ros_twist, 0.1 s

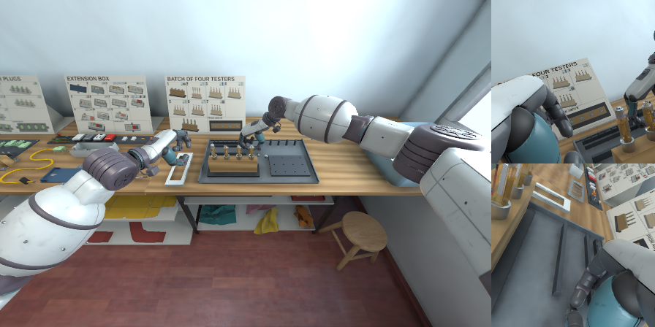R 853 -24 21, 0 1 -100, 27 96 1, 0, tips 24 42 134, 27 69 136, 9 53 88. L 703 217 134, 45 -39 -80, -85 7 -51, 10, tips 24 -36 133, 26 -80 135, 9 -54 93. Base. Head 0 45. Camera 232 0 543, 71 0 -71, 0 -100 0

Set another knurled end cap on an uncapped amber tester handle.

right_twist: {linear: {x: 0.003, y: -0.001, z: 0.087}, angular: {x: 0.00, y: 0.00, z: 0.00}}
right_gripper: {position: 0.000}
right_thumb: {thumb_x: 0.000, thumb_y: 0.000, thumb_z: 0.000}
right_index: {index_x: 0.000, index_y: 0.000, index_z: 0.000}
right_middle: {middle_x: 0.000, middle_y: 0.001, middle_z: -0.010}
left_twist: {linear: {x: 0.000, y: 0.000, z: 0.000}, angular: {x: 0.00, y: 0.00, z: 0.00}}
left_gripper: {position: 0.011}
left_thumb: {thumb_x: 0.000, thumb_y: 0.000, thumb_z: 0.000}
left_index: {index_x: 0.000, index_y: 0.000, index_z: 0.000}
left_middle: {middle_x: 0.000, middle_y: 0.000, middle_z: 0.000}
cmd_vel: {linear: {x: 0.000, y: 0.000}, angular: {z: 0.00}}
head: {pan: 0.00, tilt: 0.00}
